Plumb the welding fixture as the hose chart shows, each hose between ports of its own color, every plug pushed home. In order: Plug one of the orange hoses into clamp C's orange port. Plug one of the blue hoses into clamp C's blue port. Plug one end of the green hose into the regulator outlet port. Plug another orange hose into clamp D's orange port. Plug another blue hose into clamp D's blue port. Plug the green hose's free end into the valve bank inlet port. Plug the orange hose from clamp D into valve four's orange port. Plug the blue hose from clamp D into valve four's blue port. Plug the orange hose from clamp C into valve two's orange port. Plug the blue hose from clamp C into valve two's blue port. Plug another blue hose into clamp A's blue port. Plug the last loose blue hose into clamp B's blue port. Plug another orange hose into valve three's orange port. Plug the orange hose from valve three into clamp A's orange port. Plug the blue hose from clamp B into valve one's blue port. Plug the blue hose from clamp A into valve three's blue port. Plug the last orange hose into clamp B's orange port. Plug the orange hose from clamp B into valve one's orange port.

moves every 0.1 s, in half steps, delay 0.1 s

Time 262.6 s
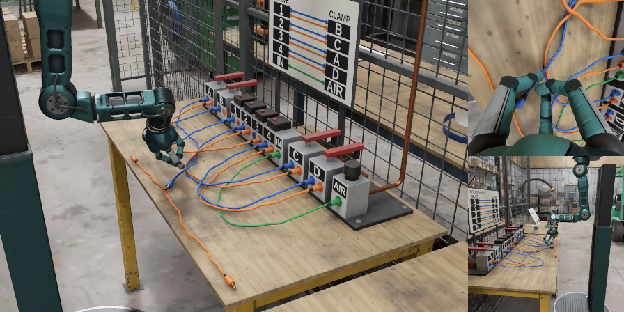C526 R458686617540587530590469470009t500486653i490494634m488507653e388620578

R506490508500540500500
R506490508501540502500
R506492508501538502500
R507492506501538502500
R507494506502538501500
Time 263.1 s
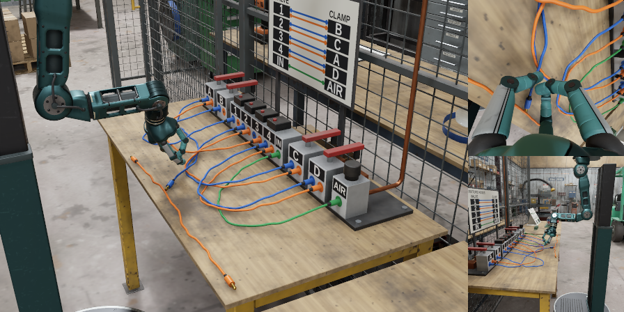C526 R460683619546588513574470440009t500486653i490494634m488507653e386620575

R505496506502538501500
R503496505501538502500
R501496504501538502500
R499498504502538501500
R497500503502538499500
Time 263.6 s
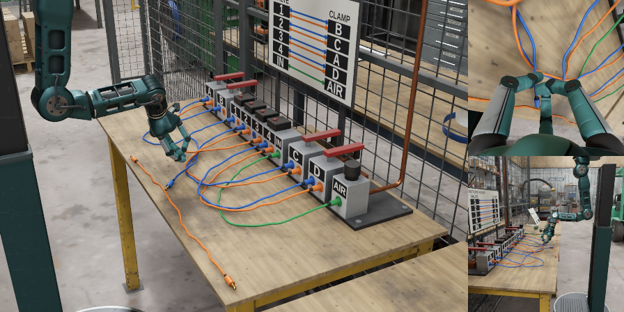C526 R461682620547588497548472417009t500486653i490494634m488507653e387620572

R495502503502538499500
R492504500502538499500
R490504499502540499500
R488504499502540499500
R487504496502538499500
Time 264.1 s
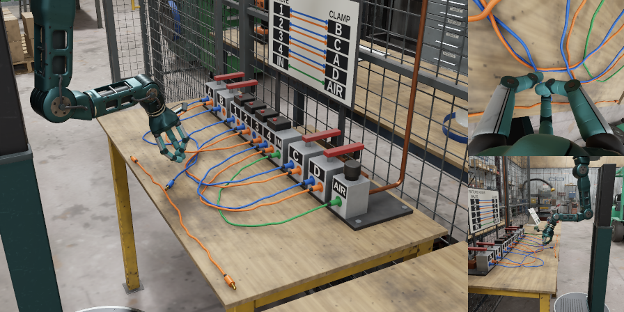C526 R460682620544588482515473405009t500486653i490494634m488507653e388620569

R485506494501538498500
R485508494501538498500
R485506496502538499500
R485506494502536499500
R488508492501532498500
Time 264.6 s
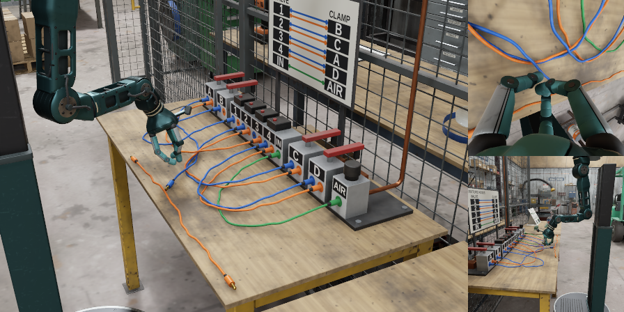C526 R456684618536588469480475405009t500486653i490494634m488507653e391620568

R490508493501524498500
R493508494501518498500
R495508494500512500500
R499506498
R500502500500502500500
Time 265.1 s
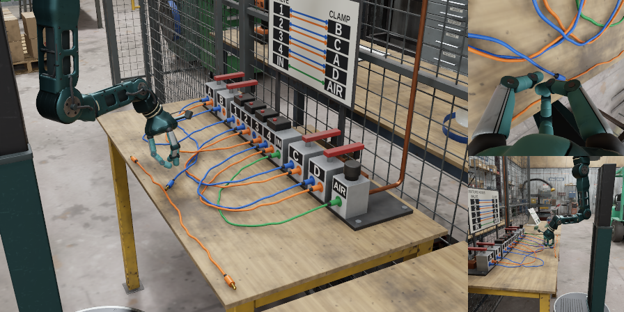C526 R453686616530588462460476411009t500486653i490494634m488507653e393620568

R500500500
hold
hold
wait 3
R500486500
R500470500
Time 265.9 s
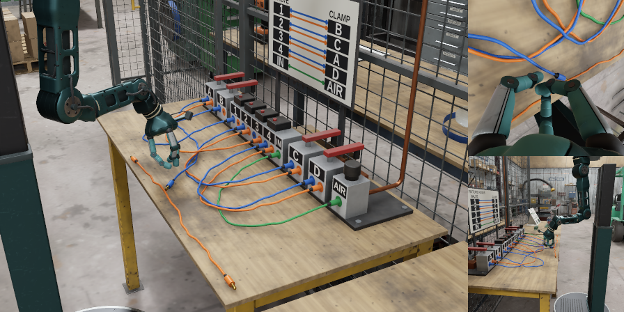C526 R453686616530588462460476412009t500486653i490494634m488507653e393620568

R500458500
R500454500
R500462500
R500472500
R500486500
